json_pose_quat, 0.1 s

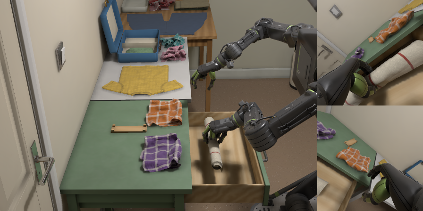R 477 -268 887, 18 -1 -98, 98 0 18, 50, tips 15 14 125, 23 79 125, 6 80 125, -10 40 66, -21 39 60. L 448 14 767, 30 1 -95, -95 -1 -30, 33, tips 15 -19 125, 24 -67 126, 6 -66 126, -10 -43 56, -22 -42 51. Base. Camera 587 1551 1828, 5 -87 -50, -100 -4 -3
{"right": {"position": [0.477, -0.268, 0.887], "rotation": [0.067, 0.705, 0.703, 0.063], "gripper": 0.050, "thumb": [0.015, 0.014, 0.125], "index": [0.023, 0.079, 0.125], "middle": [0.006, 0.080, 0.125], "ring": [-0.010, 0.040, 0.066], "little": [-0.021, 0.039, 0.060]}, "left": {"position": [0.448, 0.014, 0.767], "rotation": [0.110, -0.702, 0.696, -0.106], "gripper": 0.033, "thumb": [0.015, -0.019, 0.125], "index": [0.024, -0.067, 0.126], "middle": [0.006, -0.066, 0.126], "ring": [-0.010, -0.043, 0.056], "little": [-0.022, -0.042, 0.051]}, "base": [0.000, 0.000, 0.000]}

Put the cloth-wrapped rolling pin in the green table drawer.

{"right": {"position": [0.477, -0.269, 0.886], "gripper": 0.051, "thumb": [0.015, 0.014, 0.124], "index": [0.023, 0.079, 0.126], "ring": [-0.010, 0.041, 0.065]}, "left": {"position": [0.435, 0.009, 0.738], "rotation": [0.093, -0.705, 0.697, -0.090], "gripper": 0.018, "thumb": [0.017, -0.044, 0.119], "index": [0.023, -0.055, 0.123], "middle": [0.005, -0.055, 0.122], "ring": [-0.010, -0.042, 0.056], "little": [-0.021, -0.042, 0.051]}}
